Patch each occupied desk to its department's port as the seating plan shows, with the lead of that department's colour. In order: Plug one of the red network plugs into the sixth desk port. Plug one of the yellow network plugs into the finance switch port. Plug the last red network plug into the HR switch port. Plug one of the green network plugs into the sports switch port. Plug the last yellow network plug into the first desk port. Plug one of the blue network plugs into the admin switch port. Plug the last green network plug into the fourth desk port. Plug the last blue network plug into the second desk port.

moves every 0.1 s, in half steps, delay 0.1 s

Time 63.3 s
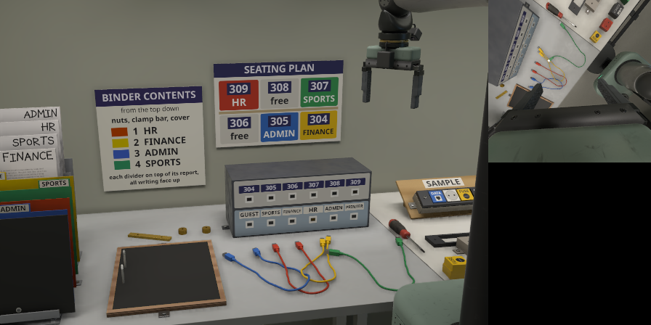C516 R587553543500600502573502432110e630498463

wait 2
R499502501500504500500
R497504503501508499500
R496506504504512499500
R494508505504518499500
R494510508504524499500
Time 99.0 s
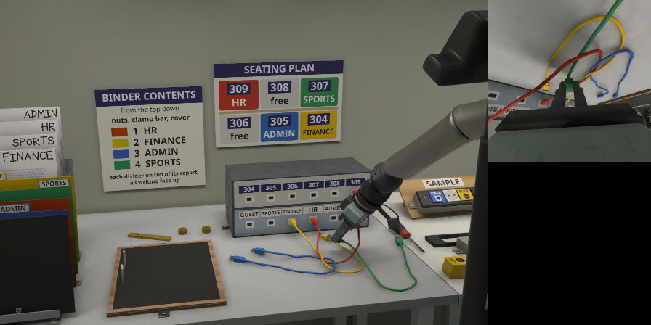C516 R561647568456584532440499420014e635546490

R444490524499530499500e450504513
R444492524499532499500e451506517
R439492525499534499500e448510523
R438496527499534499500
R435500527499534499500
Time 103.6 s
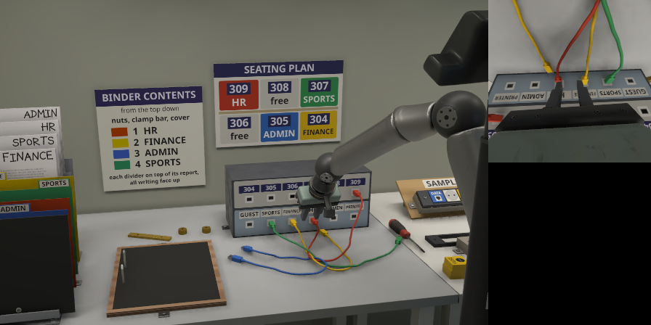C516 R551642592486580558403500476028e609552499

R555520498507496502500
R536522497504496502500
R517516498
R508508500
hold
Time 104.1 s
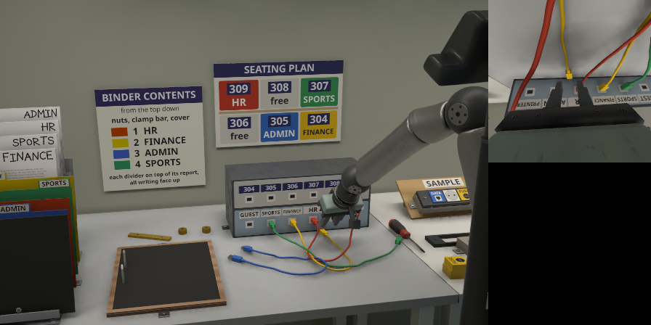C516 R562647592482577561404500472028e613549494

R503502500501500499500
hold
hold
hold
R498508504499498501496
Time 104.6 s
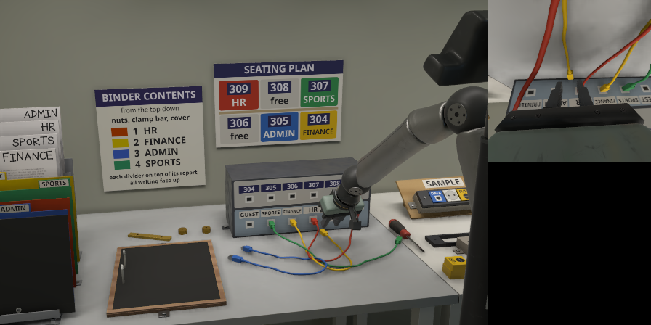C516 R562647592482577562404500472028e613549494

R498520507497498500500
R498536513497498500500
R498542518497498500500
R496532525499498499500
R491518529499498499500
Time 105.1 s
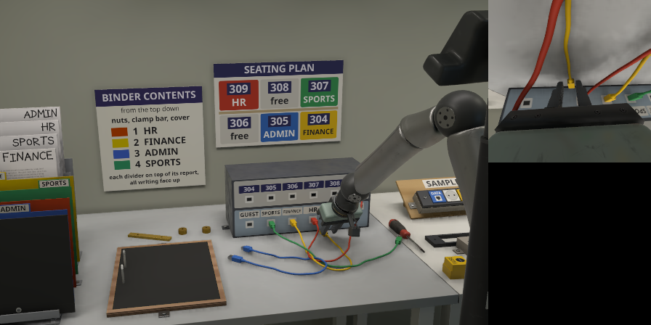C516 R562654595481578560404500471024e610551500

R492508524
R496504517
hold
hold
R500500500501500501476
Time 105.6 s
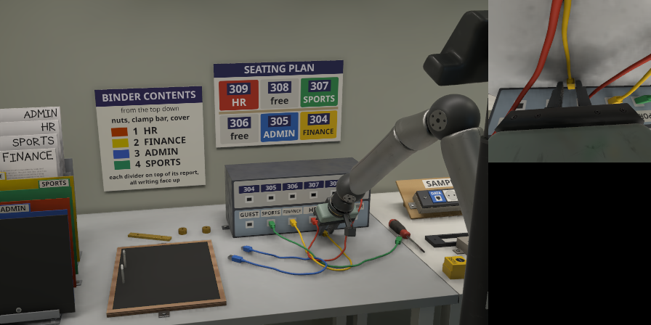C516 R560657600482578559405500470024e609554505

hold
hold
R499500501
hold
R500500500
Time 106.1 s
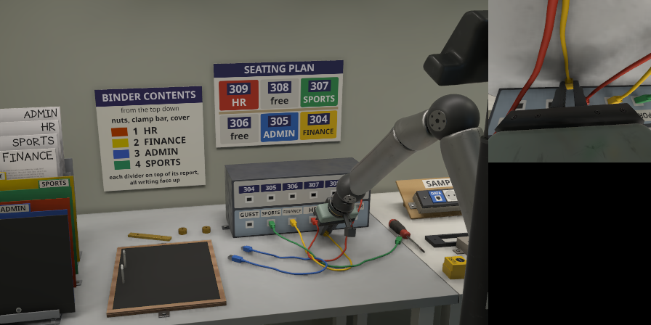C516 R560657600481578560405500470014e608554505

hold
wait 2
R505498487
R507490475
R507466469
R503444470499502499500
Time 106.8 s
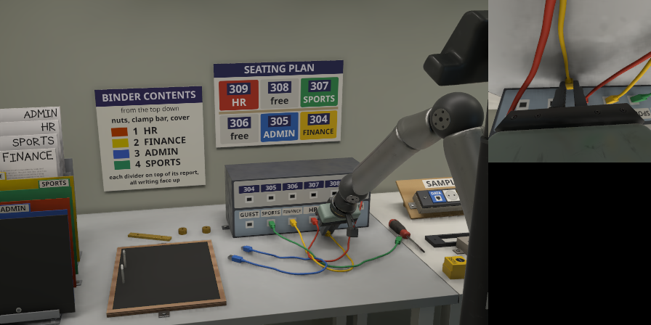C516 R561655596481578560405500470014e609553502

R476438476500504500500
R441444483500506500500
R416458485500506500500
R407468481500506500500
R405472481501506501500
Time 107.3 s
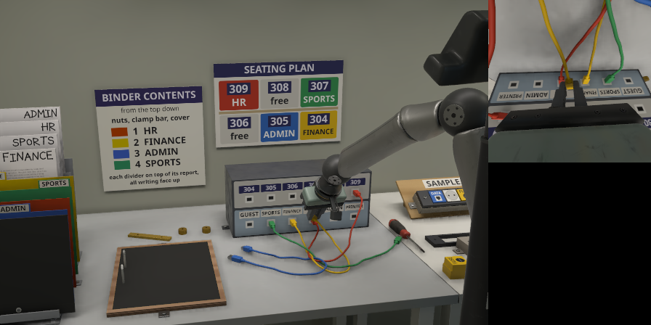C516 R548641590484578560403500474014e610550496

R405472481503506500500
R403472483503508500500e458520516
R405474481501508501500e455522519
R409474483500506500500
R414476486500504500500
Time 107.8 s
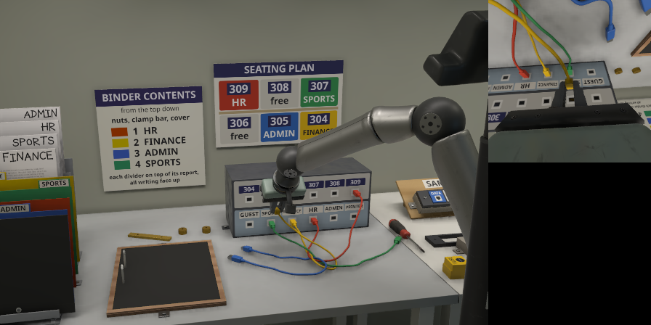C516 R521633585488577562402500481014e599555499

R433484501501504501500
R454488518501504501500
R472492528
R487498528
R496500520
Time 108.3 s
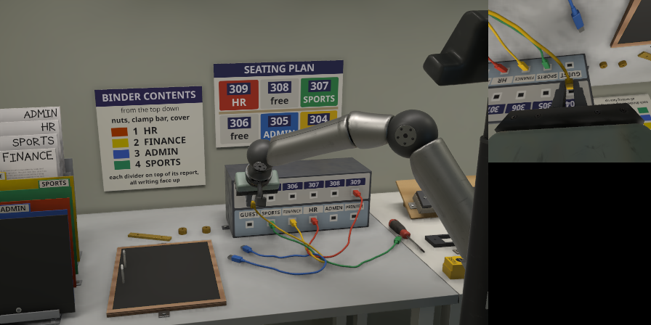C516 R507629588490577563401500484014e588562504

hold
hold
hold
hold
R498500504499502499500
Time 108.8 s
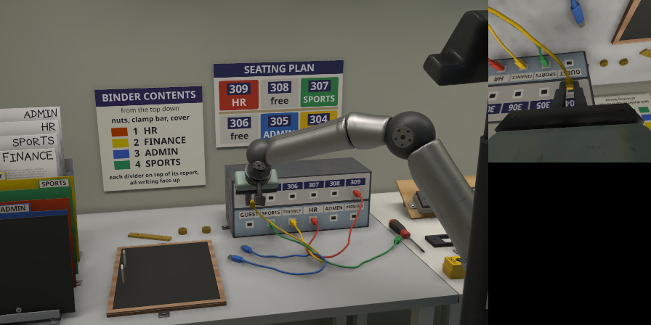C516 R507629590489577563401500484014e587563505

R495500510
R497500511
R498500513
R499500514
R498498518
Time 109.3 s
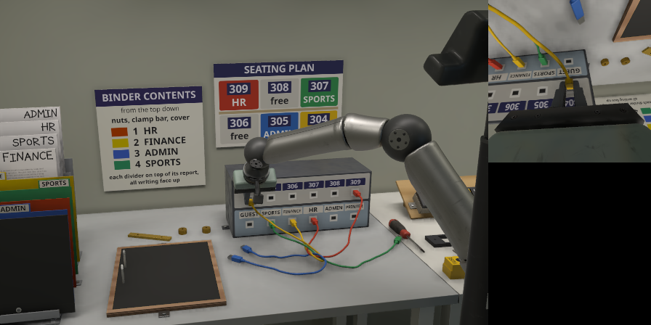C516 R506629592491578562401500485014e586564507

R496500522
R496500525
R494500527504498502500
R496500528
hold
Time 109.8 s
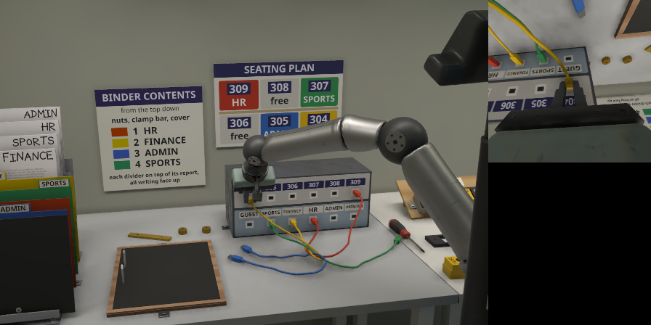C516 R506629594491579561401501485014e585566509

hold
R498500513
R498500504503500503514
R500500503
hold
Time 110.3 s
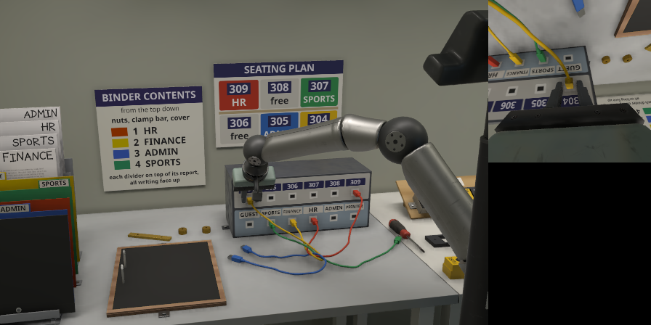C516 R506629595491578561401500485028e585566509

hold
R499498499
R499488496
R501478489500498500500
R500470470499494499500
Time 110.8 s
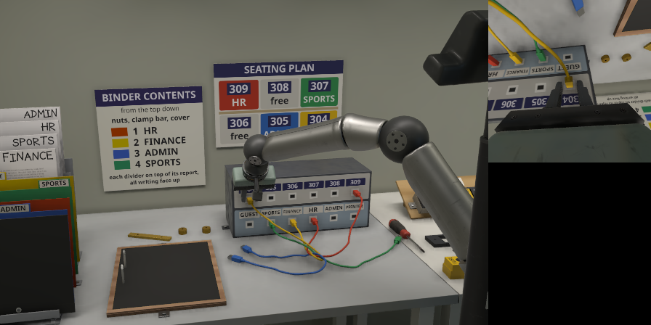C516 R505627594490578562401500485028e585566509

R498470450496488498500
R493492433494480500500
R492524432493474498500
R490554447492472497500
R493570466492472497500
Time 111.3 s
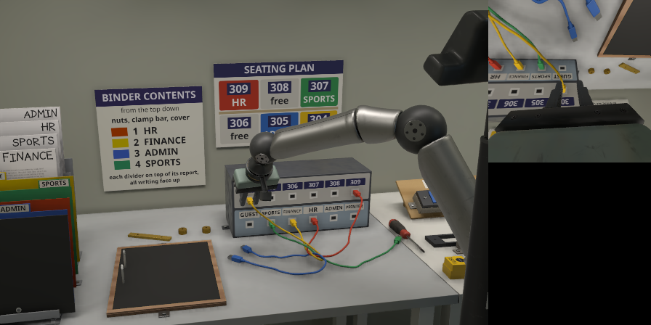C516 R504627579481581556405500468028e591559503

R495576477492474497500
R497570481492476497500
R496556487494482497500
R498540491496488498500
R500524494497492500500
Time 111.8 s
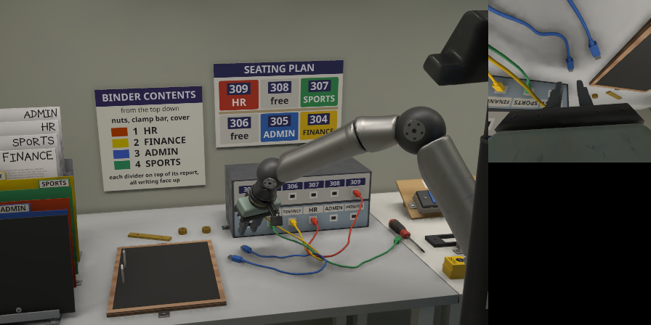C516 R503645573473585546414500448028e592560506

R501512499
R499504499500498500500
R499502499
hold
hold
hold
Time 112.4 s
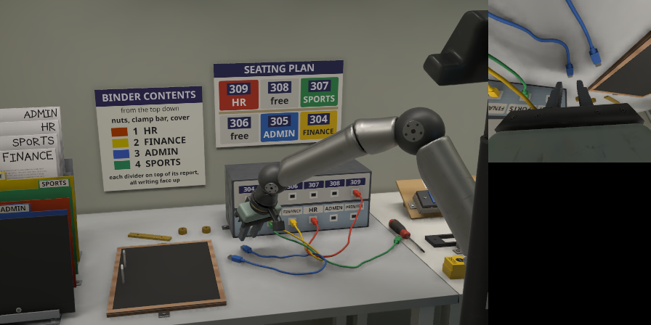C516 R503648573471585544416500446028e592561508

R499512499497502497500
R499524499496504496500
R499534499496504498500e491514514
R501534499e492512512
R500526500e493508507
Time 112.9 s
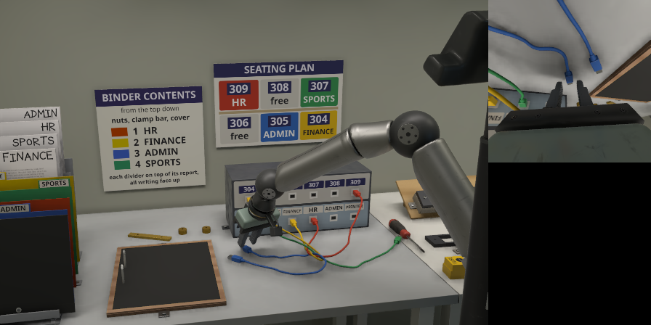C516 R503653572474587543415500448028e591563509

R499516499
R500508500
hold
hold
R500500500500500500472
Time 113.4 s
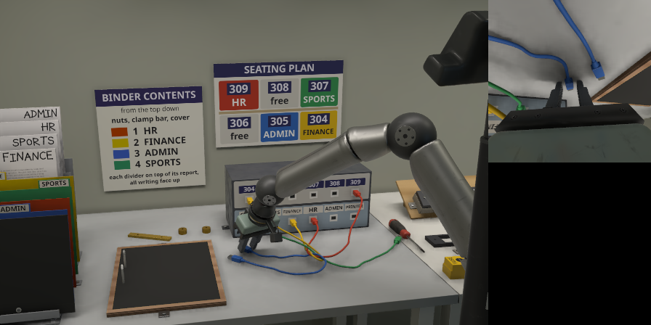C516 R503656572473587543415500448028e590564510

hold
hold
R501502501
R501494501500502500500
R501480501500504500500
R503454500501506499500
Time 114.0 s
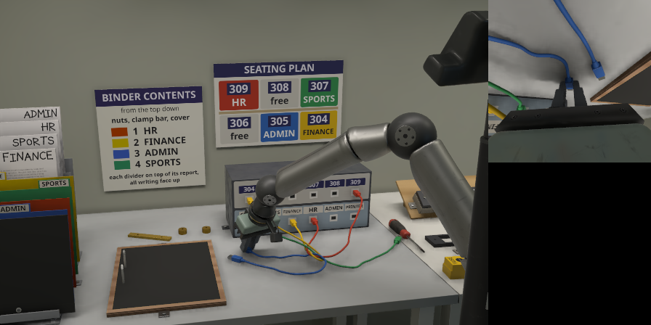C516 R503656572474587543415500448014e590564510

R507428502503508500500
R513410505501510501500
R521402508501510501500
R536412510504510502500
R560432516504512502500
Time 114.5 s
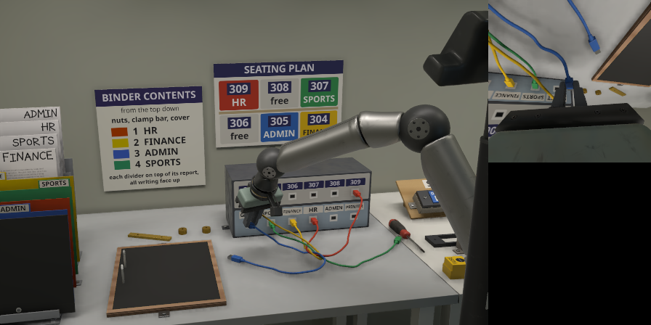C516 R506636574477586546411500455014e595559505

R579466525503514500500
R591504529503514500500
R595528527501512501500
R598532527501510501500
R598532527503510500500
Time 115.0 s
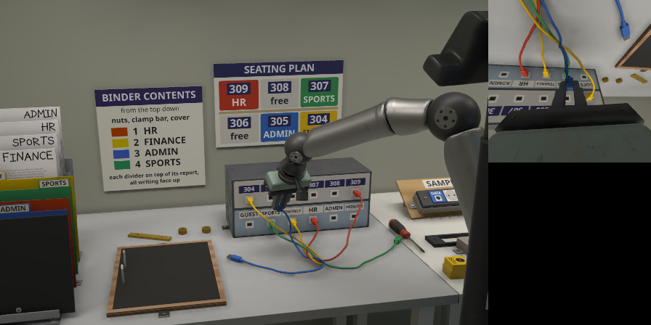C516 R527630580481584551406500466014e606552497

R596532526503510500500
R598532527503512500500
R598532527503512500500
R589536524503510500500
R582544525503510500500
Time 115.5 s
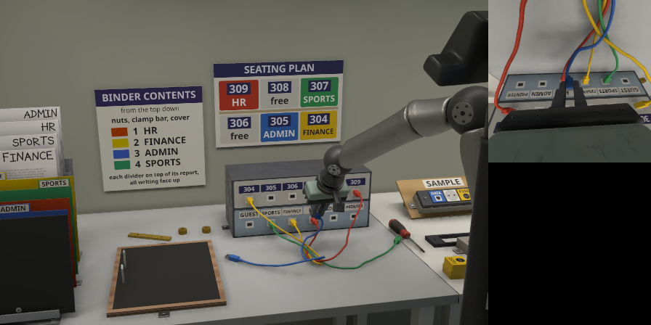C516 R555639587486582555403500476014e614549493

R565544527501510499500
R542534535501508499500
R521520538503506500500
R507510534
R500502524500502500500
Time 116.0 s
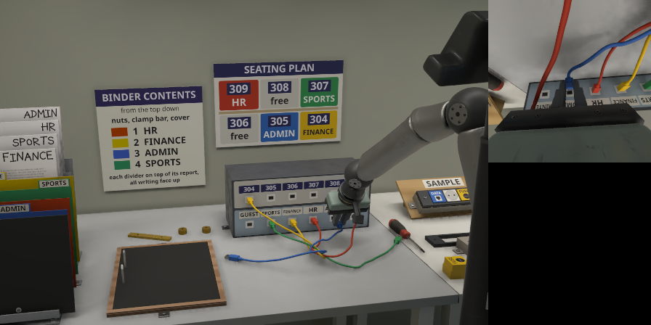C516 R570649596490581558401500484014e615550498

R499500514
hold
hold
hold
hold
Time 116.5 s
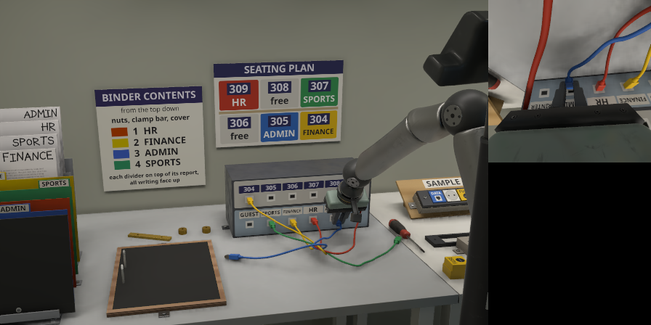C516 R570649600491581558401500485014e614551501

R499500501
R498498507502500496500e500502508
R497498511502500493500
R496500514500500494500
R498502513
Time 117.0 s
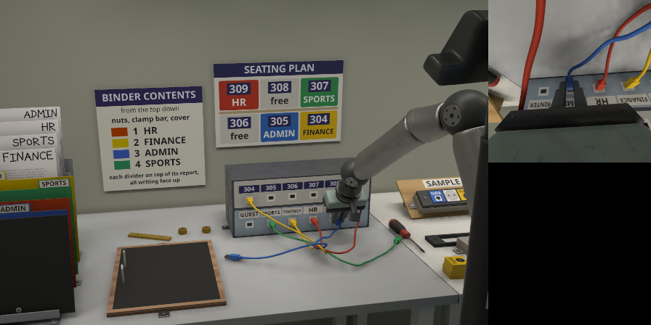C516 R569648601493581558401502485014e614552502

R499500514
R498500518
R496500522
R496500525504500502500
R496500528
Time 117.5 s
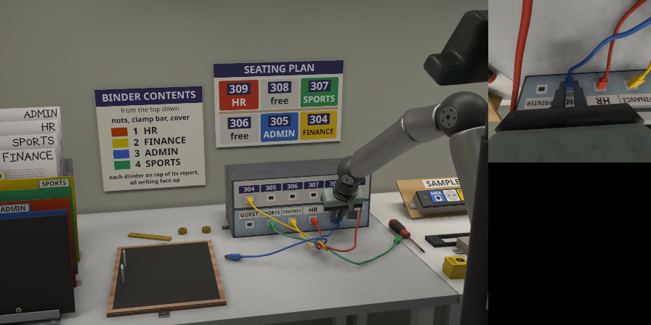C516 R569648603495582557401504485014e613553505

R496500531507498502500
hold
hold
hold
hold
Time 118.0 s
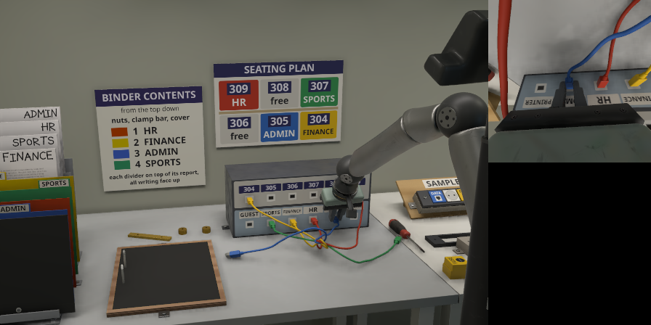C516 R569648605495582557401504485014e613554506

hold
hold
R498500513504500502500
R498500504504500502514
R500500503
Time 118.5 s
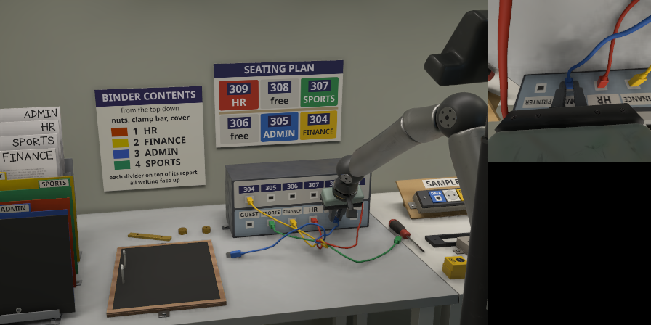C516 R569648605494582557401504485014e613553506

hold
hold
R500496497
R500486494
R502474490
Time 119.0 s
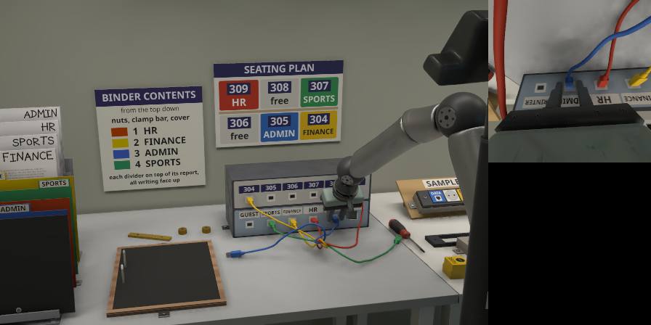C516 R569648605494581558401504485028e613553505

R511452485497506500500
R519432480497514500500
R528424480497524500500
R536426486496532501500
R546438485496534501500
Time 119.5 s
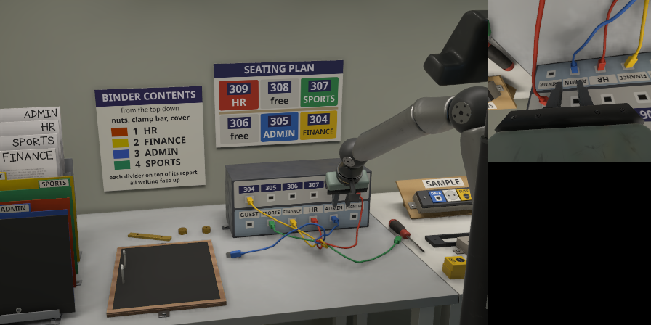C516 R573634600500582557400503495028e617549496

R553454481496534501500
R562478476496534501500
R571500474497534503500
R573522474497534503500
R568540474496532501500
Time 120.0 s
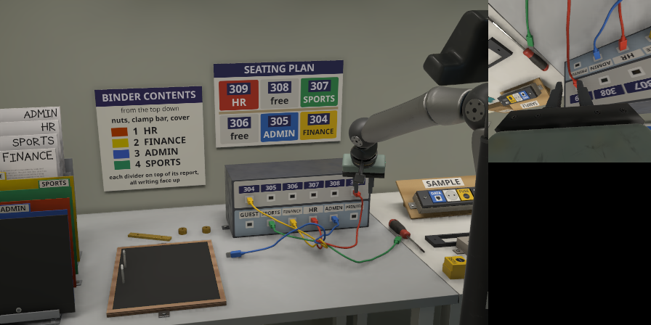C516 R589624595516584552404502528028e620546488

R561554477496532501500
R553562479497534503500
R549566480497534503500
R545562481497530503500
R538550485497524503500
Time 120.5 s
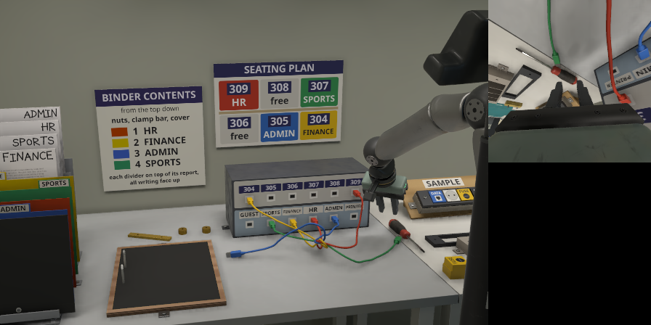C516 R605639588529586541418501557028e620547490

R527536489499518501500
R516522494499510501500
R506512497499504501500
hold
R500500500
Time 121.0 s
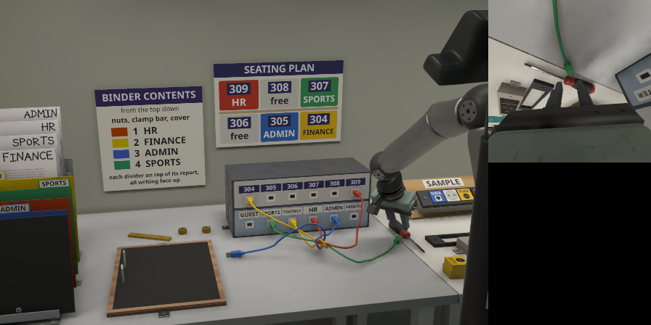C516 R612648586533587535427500568028e619548494

hold
hold
R499504499500494500500
R497508497500486500500
R496514496501476501500
R495524494500472500500
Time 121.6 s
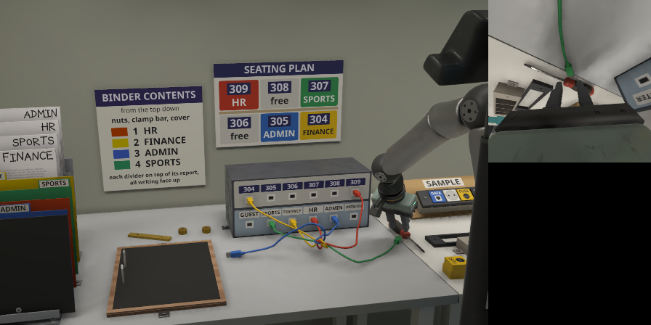C516 R612649585530587538422500562028e620547493

R494532497500482500500
R497534500
R500526500
R500516500
R500508500
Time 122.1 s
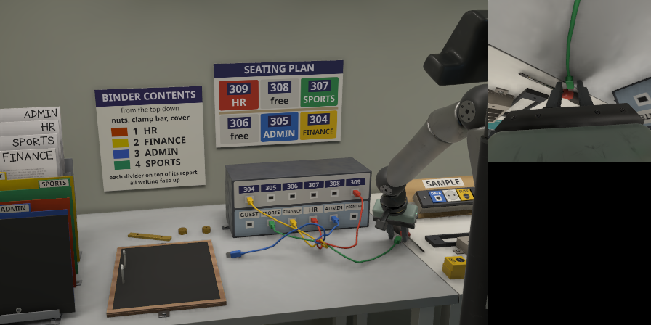C516 R611657585526587541416500554028e620548494

hold
hold
R500500500500500500472
hold
hold
hold
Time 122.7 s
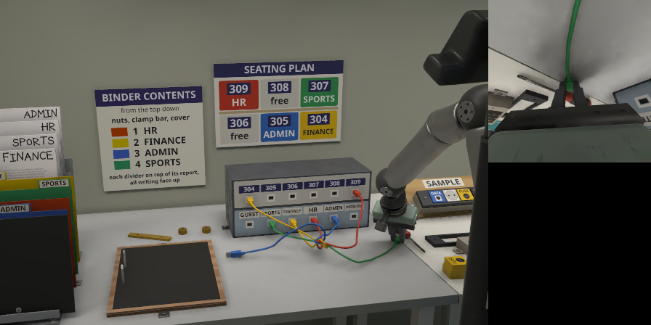C516 R611657585526587541416500554014e619548495

R500498500
R497488494500498500500
R493474490500496500500
R489450494500492500500
R482428501500486500500
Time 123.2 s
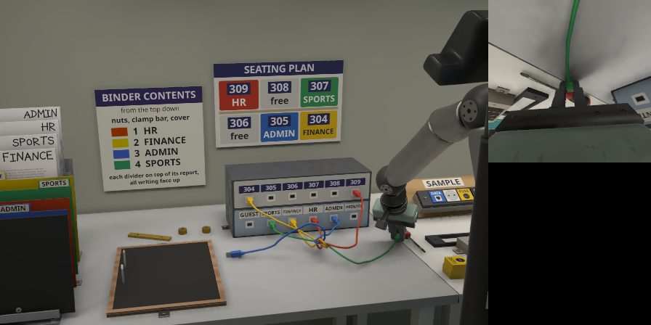C516 R610655584525587541415500553014e620547492

R463420504500480500500
R442424507500474500500
R429428511501470499500
R423434510501468499500
R412452510500470500500
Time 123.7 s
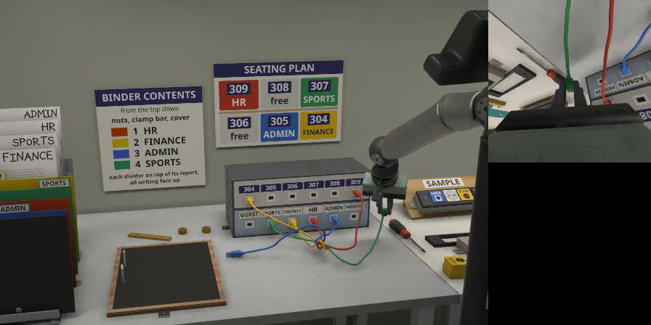C516 R600636584518587546407500536014e622545483

R402470511500470500500
R397492512501468501500
R397504512501470501500
R403510512500472500500
R413514514500474500500
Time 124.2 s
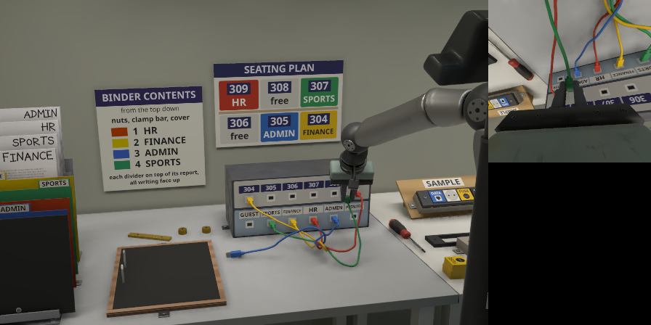C516 R571627588502587549400500504014e618546488

R434512522501478501500
R456506532501484501500
R476502533501490501500
R489502529500494500500
R496500517
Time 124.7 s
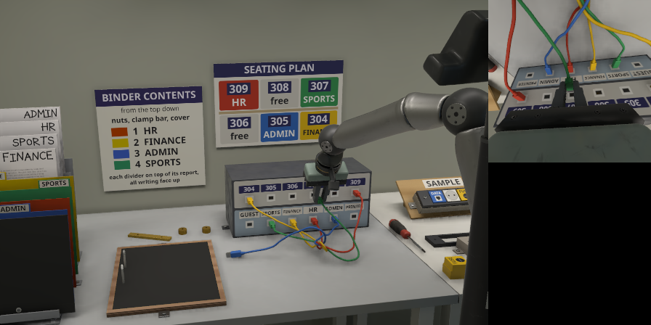C516 R555629594493587549401500486014e613550498

R498500507
R501500501
hold
hold
hold
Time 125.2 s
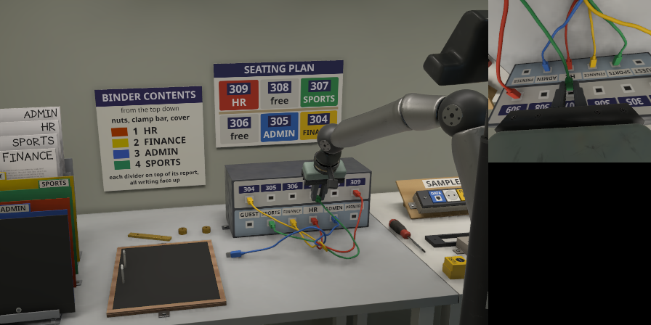C516 R554629597493587549401500485014e612551501

R497500506
R497500511
R496500514
R498498513
R498500513
R498500515503500500500e502506514
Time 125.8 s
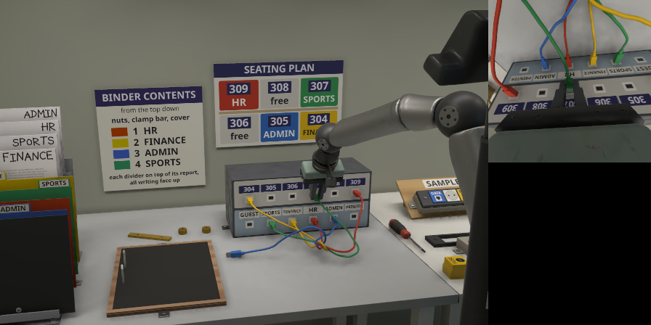C516 R553630599493587549401500485014e611552503

R498500521
R496500522
R496500525504500502500
R498500521
R496500522507500502500
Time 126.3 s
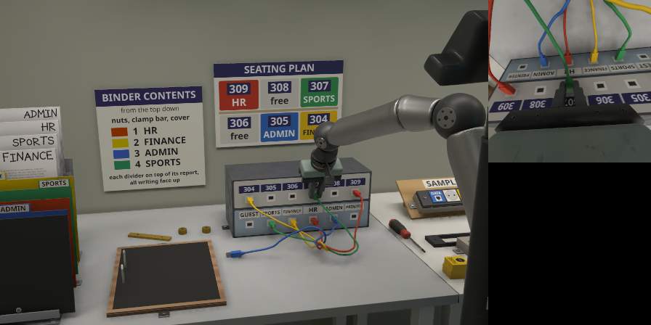C516 R553629602493587548401501485014e611554506

hold
hold
R498500513507500502500
R498500504504500502514
R500500503
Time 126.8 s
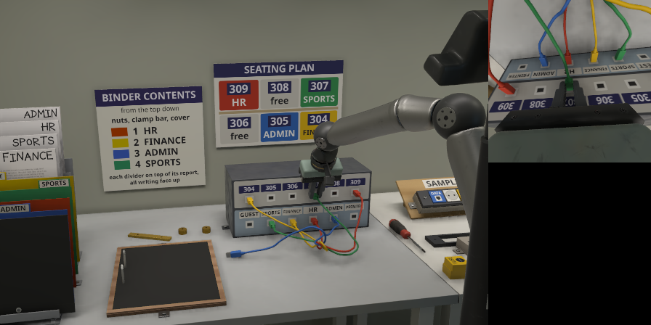C516 R553629602493587548401501485015e611554506

hold
hold
R499496499
R500486494
R498476489500498500500
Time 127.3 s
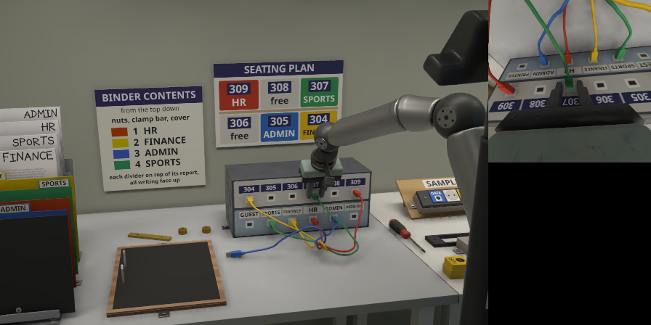C516 R553629602493587549401501485028e611553505

R481470474500492500500
R459470461497486500500
R434482451496478498500
R419498449496472498500
R412508448496470498500
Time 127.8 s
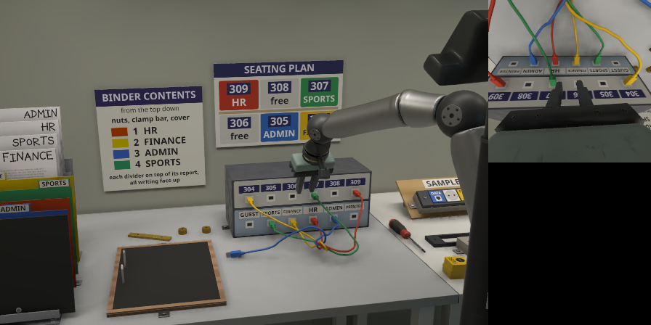C516 R545623594488587547403501474028e611552501

R413508446496470498500
R413508446494470500500
R413510446494470500500
R416518449496470498500
R417528451497470497500
